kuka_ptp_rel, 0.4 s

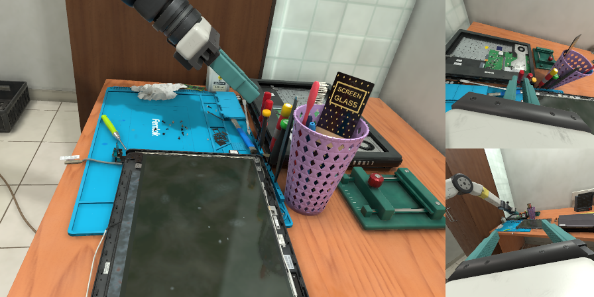R joints 19 40 1 123 86 77 14, 562 -24 256, 30 95 -7, 95 -30 1, 110. L joints 37 62 -12 62 101 8 -98, 748 725 108, 65 45 -62, 61 -79 6, 16. Camera 1041 243 343, -48 69 -54, 77 62 12

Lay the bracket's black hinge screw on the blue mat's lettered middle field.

L: PTP_REL {A1 -6.11, A2 1.57, A3 -0.80, A4 0.10, A5 7.36, A6 -10.96, A7 -5.49}
L: GRIP(9.8)
